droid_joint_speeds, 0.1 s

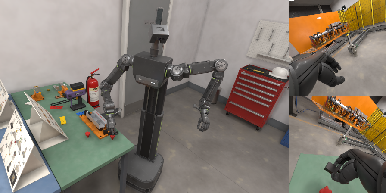R joints 16 34 -45 104 36 -52 15, 438 -76 104, -10 16 -98, 83 55 1, 18, tips 12 24 104, 20 54 105, 5 55 105, -8 36 47, -18 35 42. L joints 51 126 -126 129 108 35 1, 189 482 223, 37 -16 -91, -76 -61 -20, 18, tips 12 -24 105, 17 -55 105, 3 -54 105, -10 -55 102, -23 -56 92. Torso joints 934. Base. Camera 1304 507 1009, -80 -35 -49, -44 89 10

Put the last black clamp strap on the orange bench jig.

[-0.56, 0.09, 0.48, 0.47, -0.74, -0.24, 0.98, 0.97, 0.000, 0.000, 0.000, 0.000, 0.000, 0.000, 0.000, 0.000, 0.000, 0.000, 0.000, 0.000, 0.000, 0.000, 0.000, 0.00, 0.00, 0.00, 0.00, 0.00, 0.00, 0.00, 0.77, 0.000, 0.000, 0.000, 0.000, 0.000, 0.000, 0.000, 0.000, 0.000, 0.000, 0.000, 0.000, 0.000, 0.000, 0.000, 0.000, 0.000, 0.000, 0.00]
